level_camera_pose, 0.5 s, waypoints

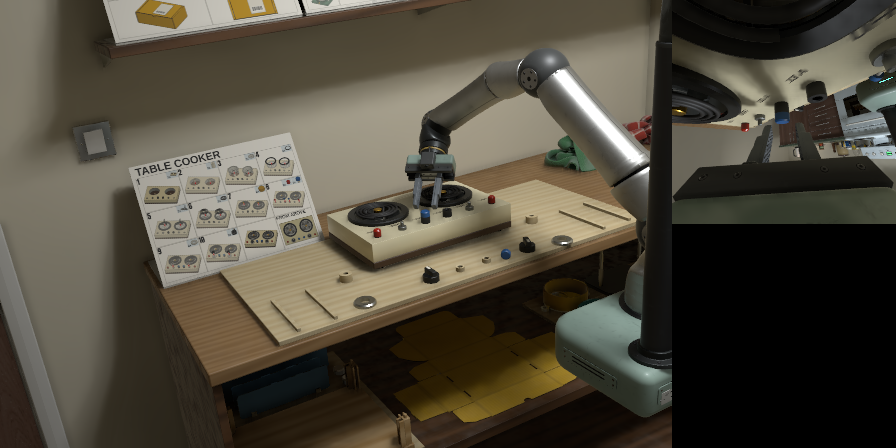R 144 562 1520, -26 63 -73, 94 0 -33, 32. Base. Camera 690, -4 36 93, 99 11 0
R536641630474563427594500467032 B500500500

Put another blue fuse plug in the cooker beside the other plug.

R546640623481584449595502467029
